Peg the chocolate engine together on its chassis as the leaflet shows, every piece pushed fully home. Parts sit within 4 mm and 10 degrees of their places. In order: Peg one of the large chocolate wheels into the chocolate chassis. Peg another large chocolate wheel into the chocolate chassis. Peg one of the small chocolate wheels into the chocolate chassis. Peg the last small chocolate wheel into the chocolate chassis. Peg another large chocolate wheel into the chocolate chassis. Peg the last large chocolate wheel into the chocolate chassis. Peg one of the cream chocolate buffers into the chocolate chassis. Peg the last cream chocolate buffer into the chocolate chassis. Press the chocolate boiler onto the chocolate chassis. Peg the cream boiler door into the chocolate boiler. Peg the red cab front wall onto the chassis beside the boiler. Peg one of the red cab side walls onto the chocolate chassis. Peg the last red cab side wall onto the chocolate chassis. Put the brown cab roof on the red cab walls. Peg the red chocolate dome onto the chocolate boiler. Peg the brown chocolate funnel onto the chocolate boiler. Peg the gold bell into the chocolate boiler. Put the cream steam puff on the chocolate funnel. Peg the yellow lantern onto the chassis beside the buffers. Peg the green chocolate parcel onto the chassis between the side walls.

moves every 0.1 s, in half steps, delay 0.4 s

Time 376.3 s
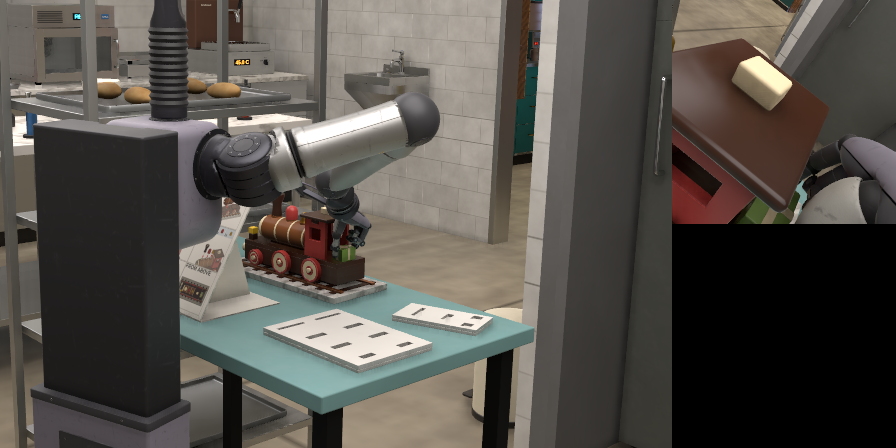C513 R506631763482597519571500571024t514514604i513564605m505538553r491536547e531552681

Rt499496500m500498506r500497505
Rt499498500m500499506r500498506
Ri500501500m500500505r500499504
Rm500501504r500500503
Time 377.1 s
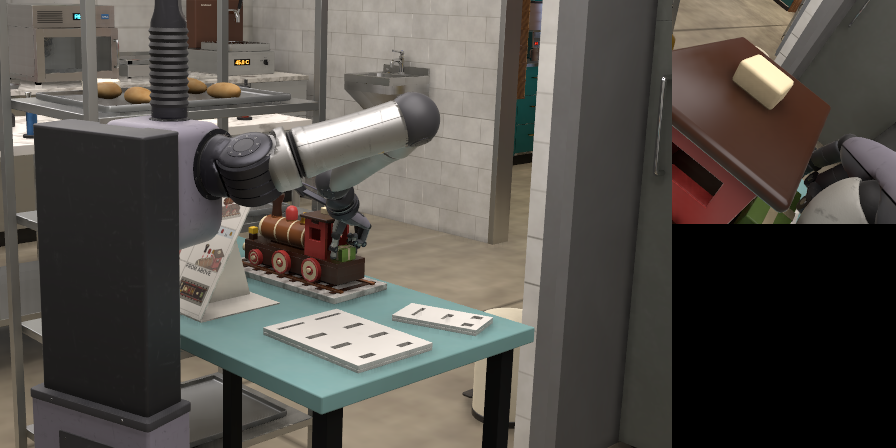C513 R506631763482597518571500571032t513508604i513570605m505536561r491534554e531552681

R514406479500476500500
R509392482500456500500
R500390490500438500500e492480420
R491392498500424500500e493490438
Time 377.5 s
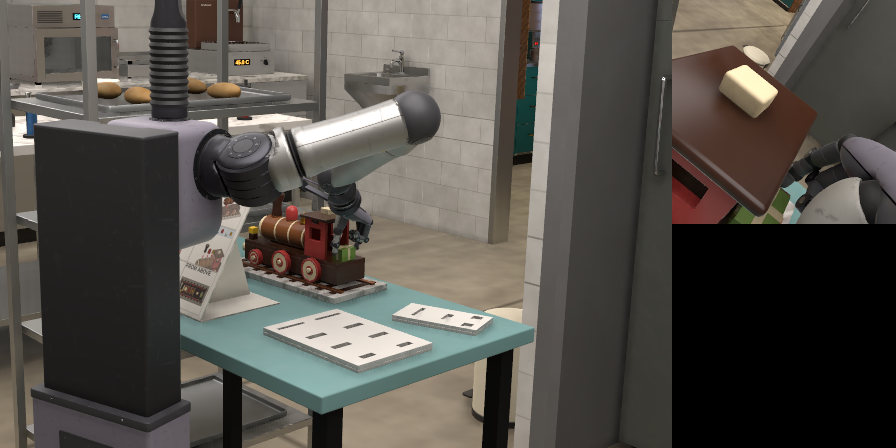C513 R508626761482597518570500572033t513508604i513570605m505537562r491534555e531550676

R488394502502420500500e496500460
R485398505502426500500e499502478
R482406504502438502500
R484434501502456502500
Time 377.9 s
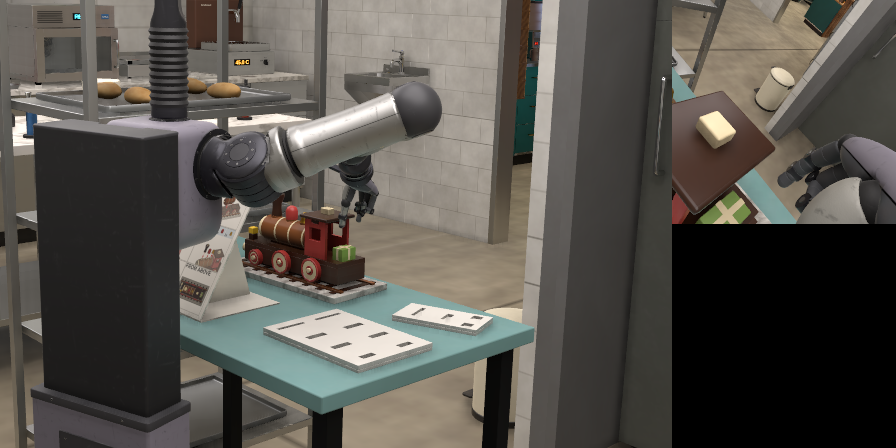C513 R509609759477597511546501589033t513508604i513570605m505537562r491534555e530546664

hold
hold
R498494500
hold
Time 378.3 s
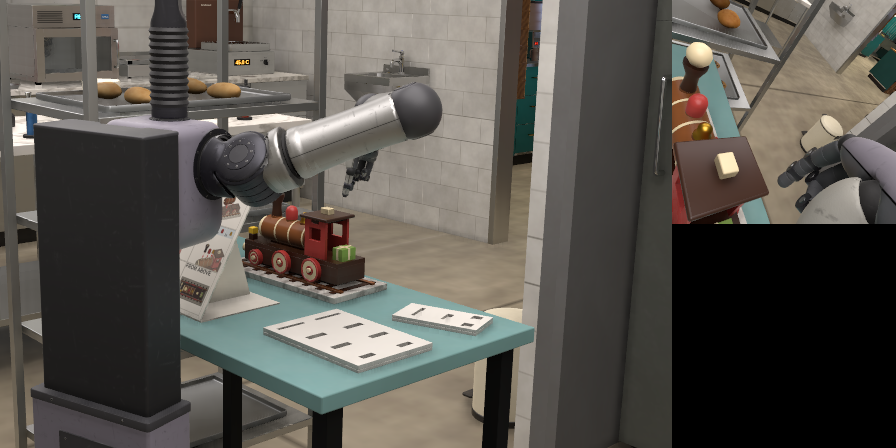C513 R507594759474597504513500599033t513508604i513570605m505537562r491534555e530546661

hold
R480466484499494494500t500505500i500496500
R460436474499484486500t500512500i500488500
R423424485501468473500t500512500i500488500
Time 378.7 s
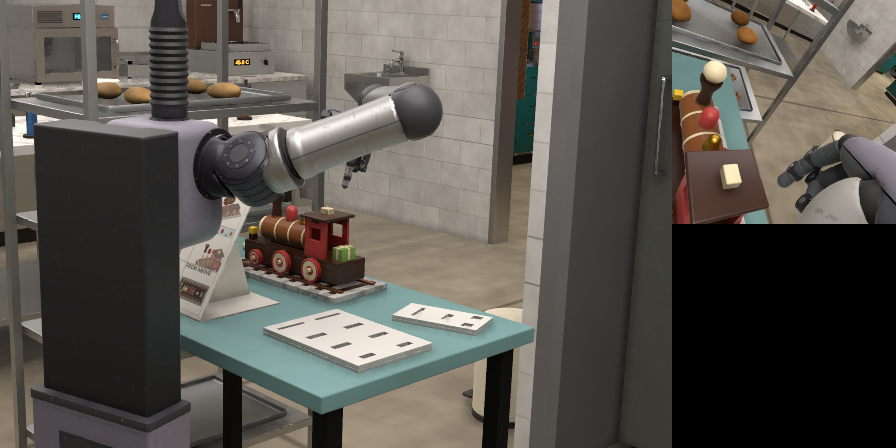C513 R506593759474596503508499600033t513508604i513570605m505537562r491534555e530546661

R394438510503452463500t500511500i500488500
R385482546505440454500t500508500i500494500
R393524575508434451500t500503500i500496500e465446616
R405558593515430452500t500499500
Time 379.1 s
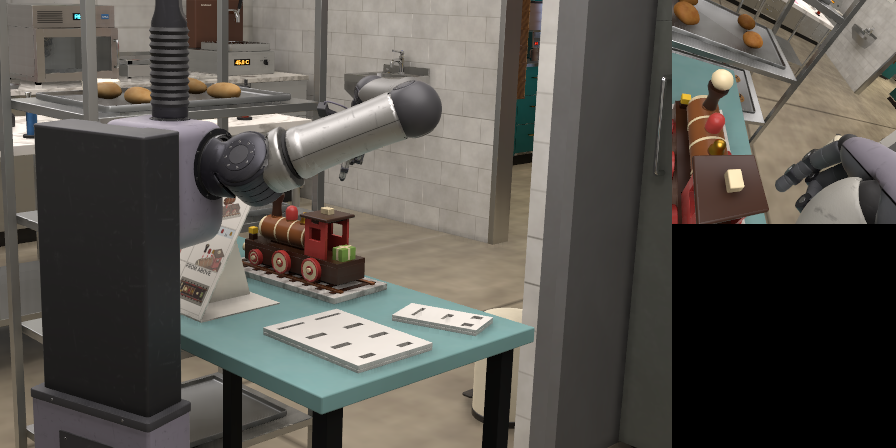C513 R502585756480598501501499600019t513517604i513561605m505537562r491534555e528543660

R414578597519430453500t500503499i501494499m500500499r500500499
R416594597524430456500t500502500i500499500m500500501r500500501
R415608593526434460500t500503499i500497499m500499500r501500500e454508632
R419628574524448468500t500500501i500502500m500500501r500500501e454520624
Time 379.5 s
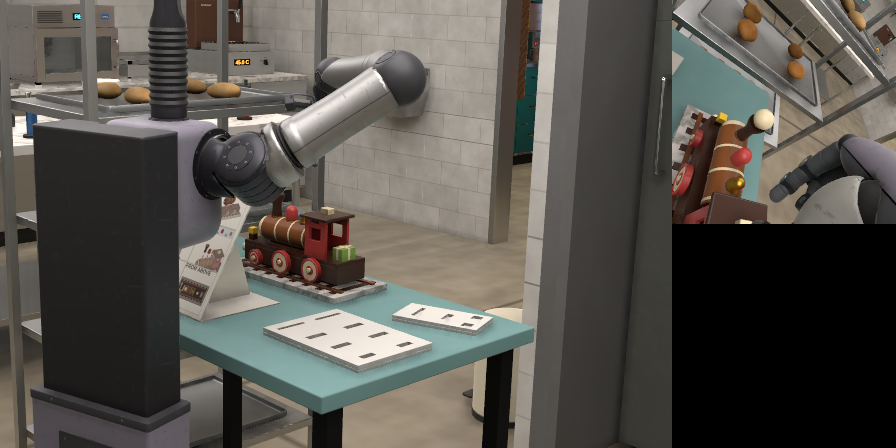C513 R486586766506600502467500594010t513523605i513554606m505537562r491534555e523533676

R429646543518464480500i500502500e467538607
R449654492510480490500e501568573
R469654449505490497500
R488638433t500500499
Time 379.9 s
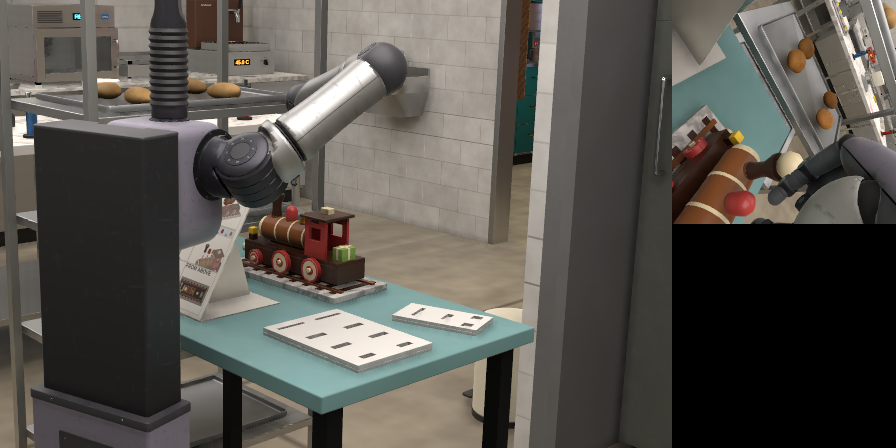C513 R474602781525595520436501577006t513525604i513551605m505536562r492534556e516533697

R500618441
R505592466
R508568488
R506542501
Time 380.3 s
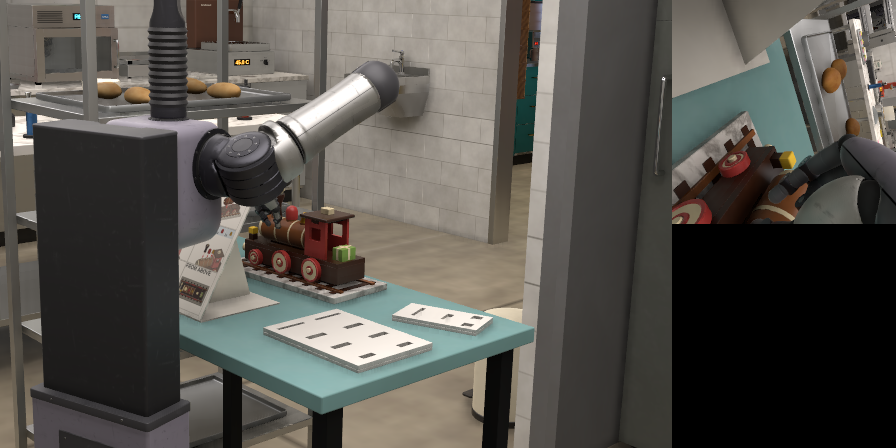C513 R468626778527593525429501571008t513525605i513553605m505537563r492534556e518546706

hold
hold
hold
hold
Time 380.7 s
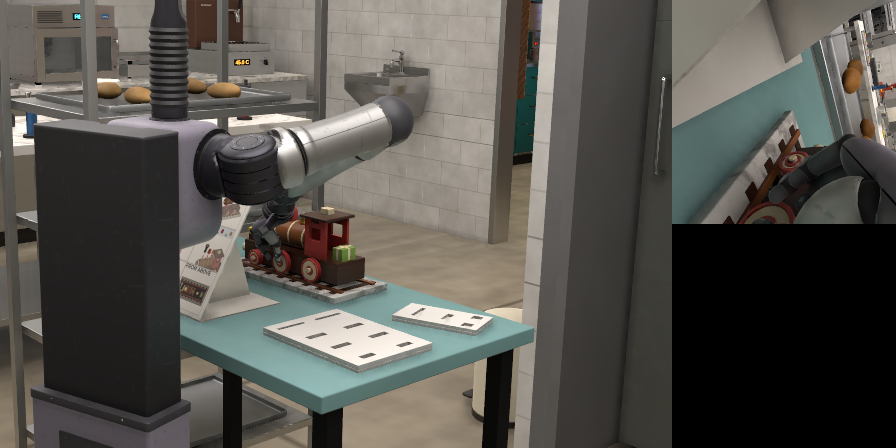C513 R469639774527593526429500571008t513525604i513553605m505537563r491534556e523558706

R503500505
R508498511
R511498512
R508498511
R506500509
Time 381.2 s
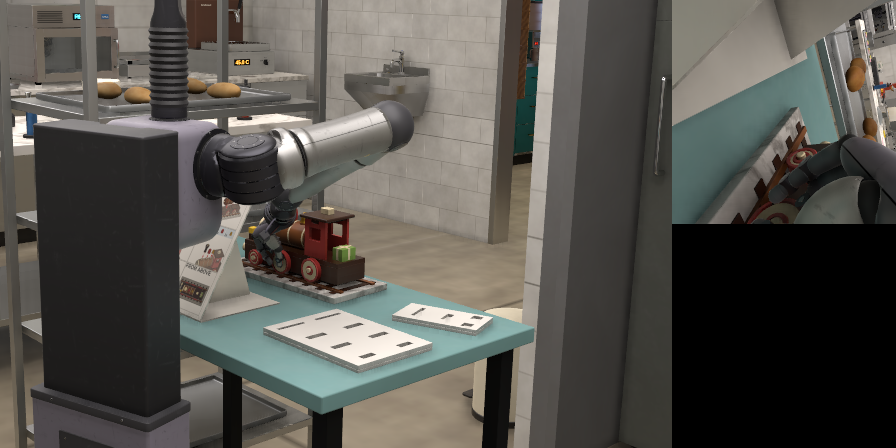C513 R469640774527593526429500571008t513525604i513553605m505537563r491534556e523558707

R506500507
Rt500504499i500496499m500500499r500500499
Rt500509498i501492498m500500497r500500497
Rt500510497i501490497
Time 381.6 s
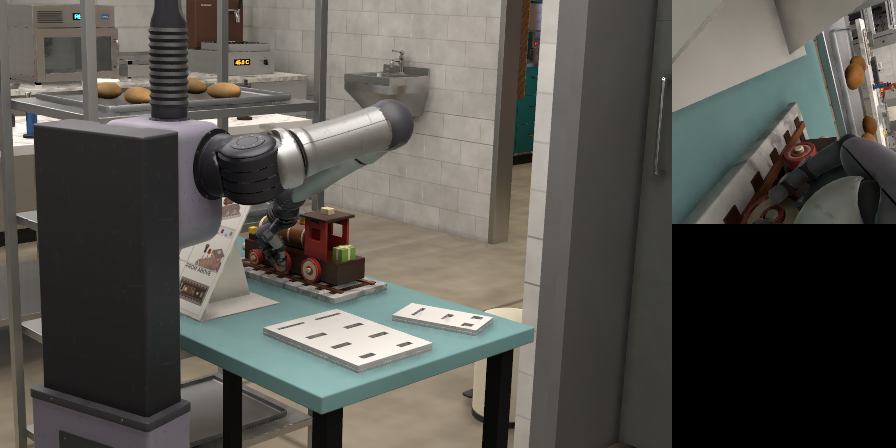C513 R471640776527593526429500571008t513525604i513553605m505537563r491534556e522558707

R502498502m500500497
R497498496t499501500i500498499m500500497r500500498
R493498493t498494502i499504501r500500498
R493498493m500500498
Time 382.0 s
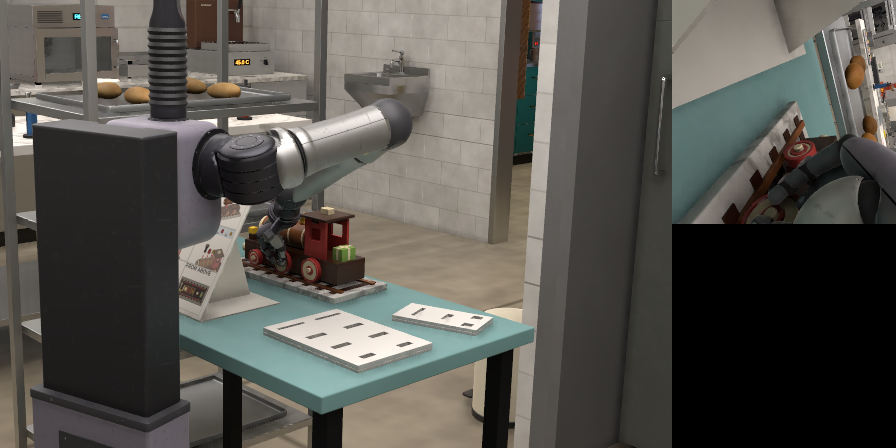C513 R471640776527593526429500571000t514530603i514549604m505537561r492534554e522558707

Rm500499500
Rt499497501i499503501m500501503r500500504
hold
R496500499t500499500m500501503
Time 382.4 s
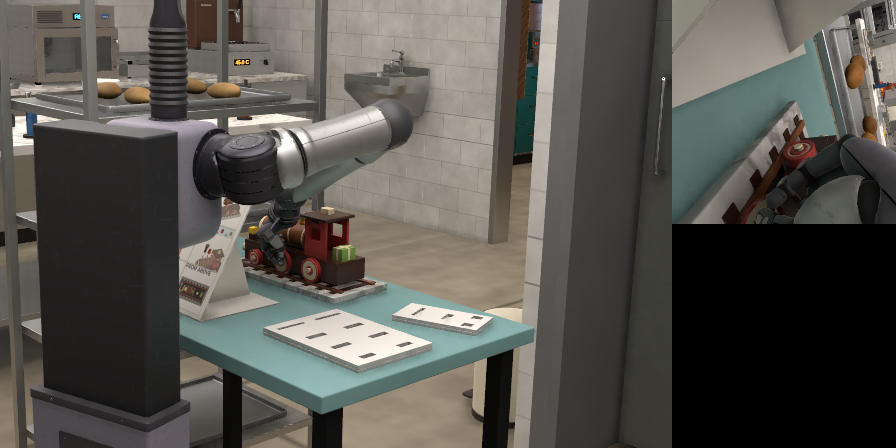C513 R471640776527593526429500571001t513529603i514549604m505537558r492534552e523558707

Ri500501500
R495496497
R490482490m500499501
R485462479
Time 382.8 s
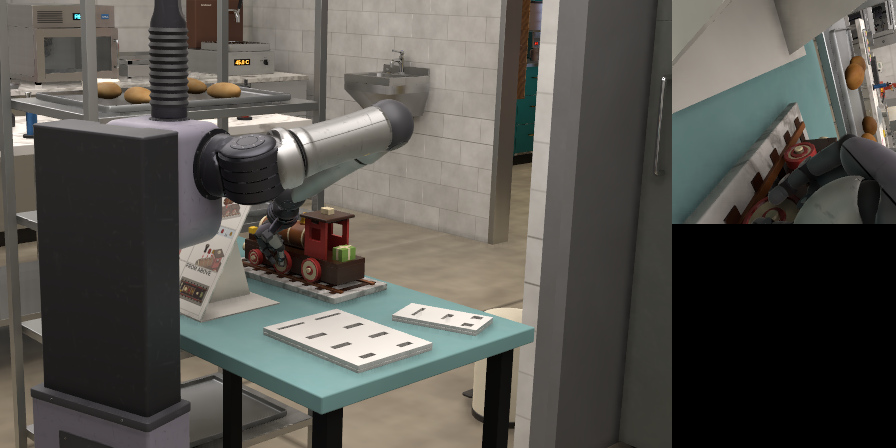C513 R471640775527593526429500571007t512525605i513553605m506538560r492534555e523558707

R499434455
R521408432
R547386419
R563370420500504500500
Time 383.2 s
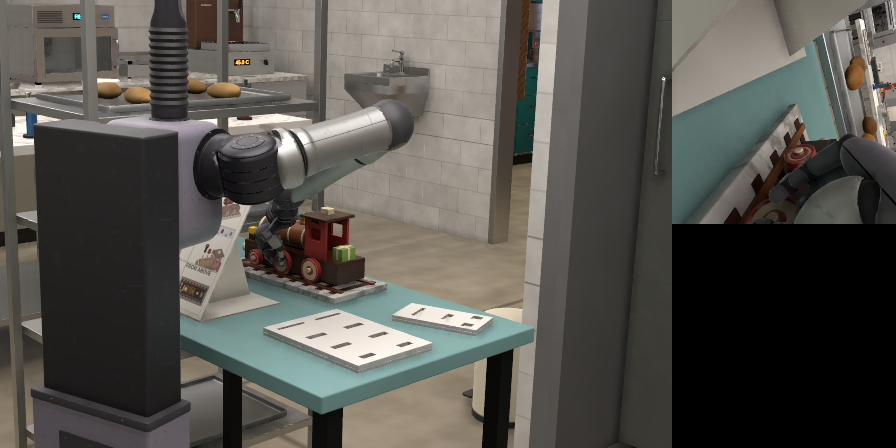C513 R469638774527593526429500571007t512525604i513554605m506537562r492534555e523556706

R573356436500510500500
R577346459500518500500e470404353
R578340482500524500500e472438373
R577336498500528500500t500495500i500505500e483470397
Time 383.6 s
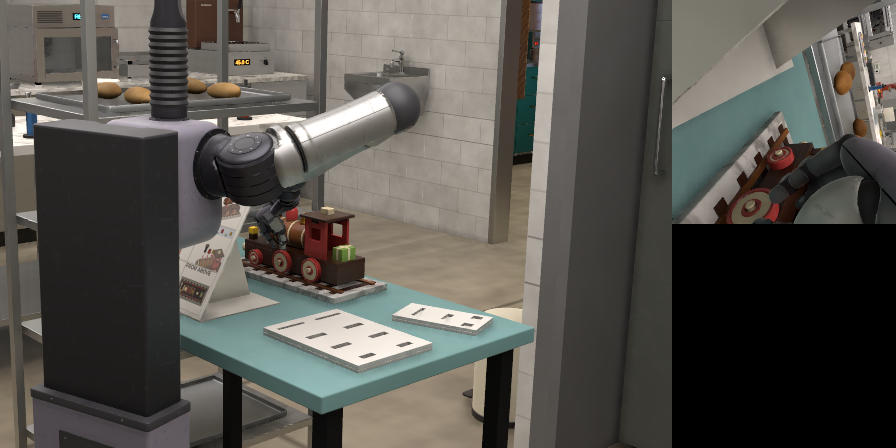C513 R476622763527592526430501571007t512525604i513554605m506537562r492534555e525543689

R577336509498530502500t500486500i500513500e493494426
R576340511498530502500t500479500i500521500e500506453
R560366502498530502500t500483500e504510469
R536404488500526500500e508514478
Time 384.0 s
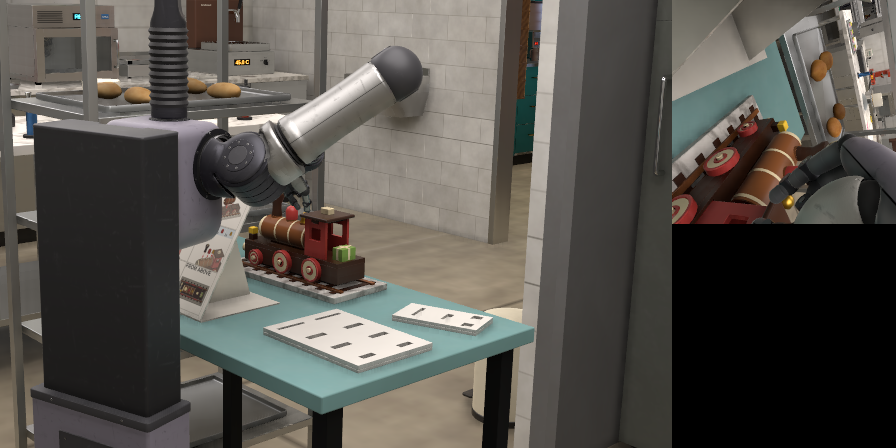C513 R487600758530592524437500578007t512525604i513554605m506537562r492534555e521531668

R502470479500520500500e514522487
R472526475500514498500e515522495
R460556476
R463554481
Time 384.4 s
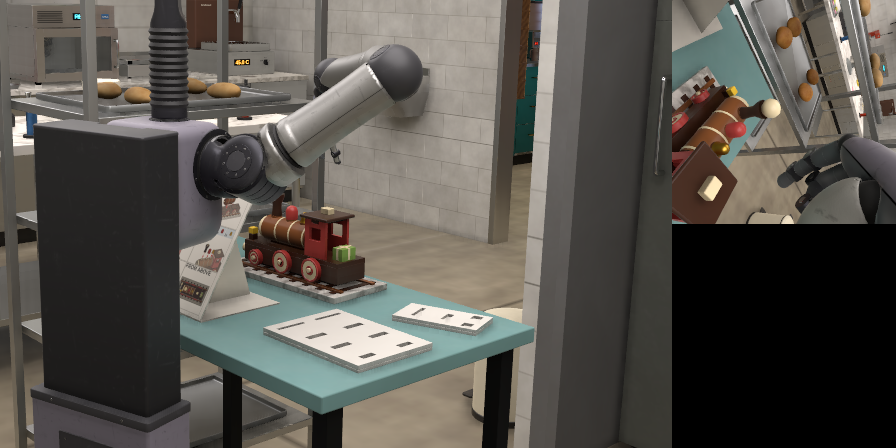C513 R499575758533593518452500588038t512505604i513575605m506537562r492534555e522532661

R475536489
hold
hold
hold
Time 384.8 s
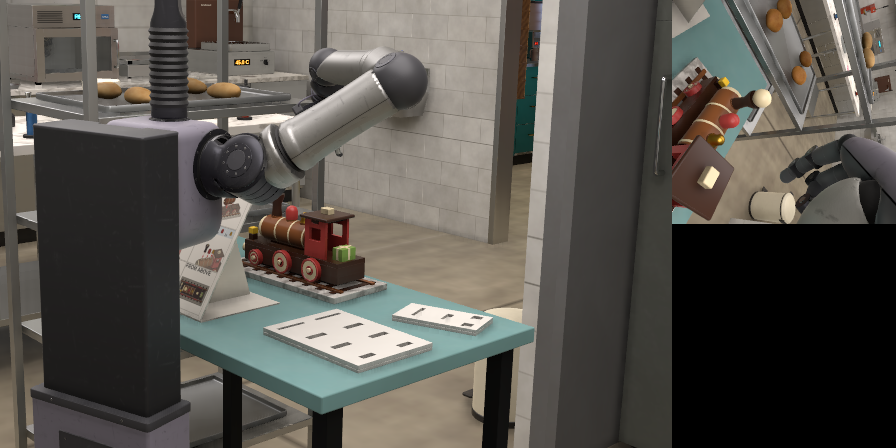C513 R496579755534593516457501590040t512503604i513575605m506537562r492534555e524535661

R496500501
hold
hold
hold
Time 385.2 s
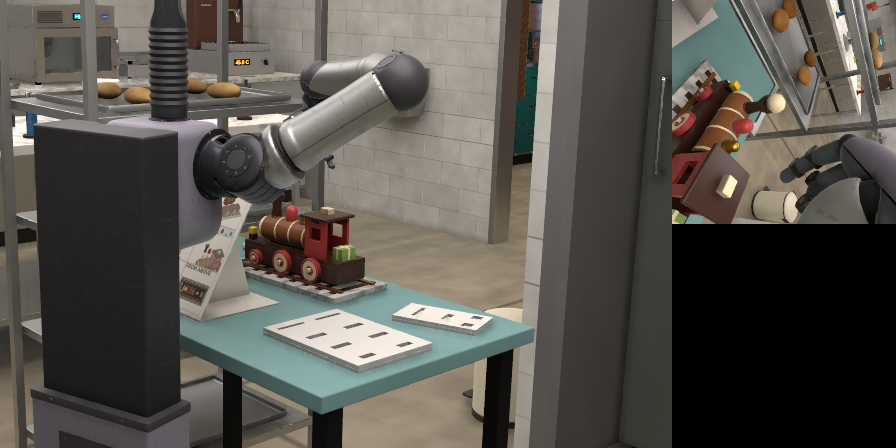C513 R494583754534593516458501591040t512503604i513575605m506537562r492534555e524535661

hold
hold
hold
hold
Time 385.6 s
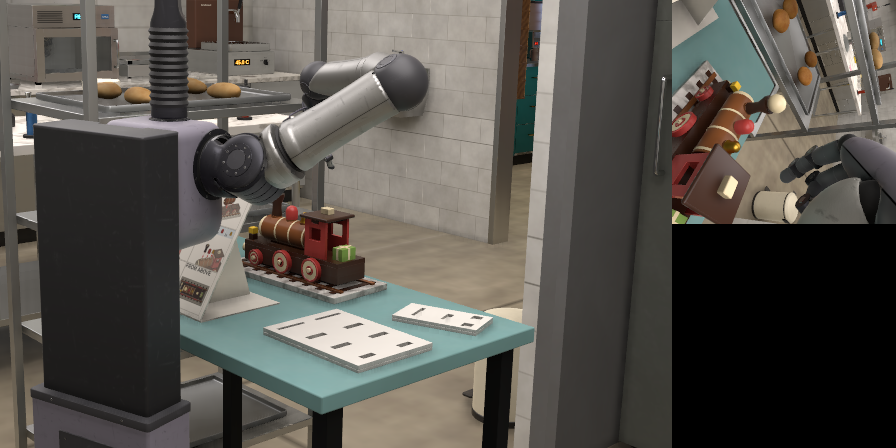C513 R494583754534593516458501591040t512503604i513575605m506537562r492534555e524535661

hold
hold
hold
hold
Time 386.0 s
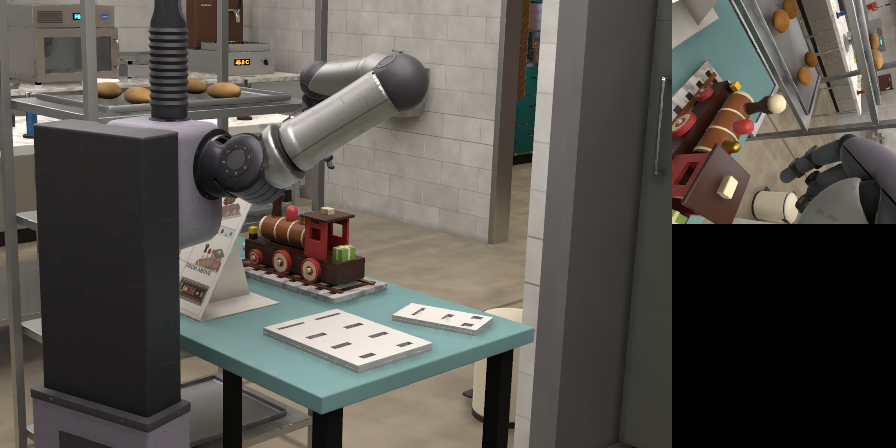C513 R494583754534593516458501591040t512503604i513575605m506537562r492534555e524535661

done
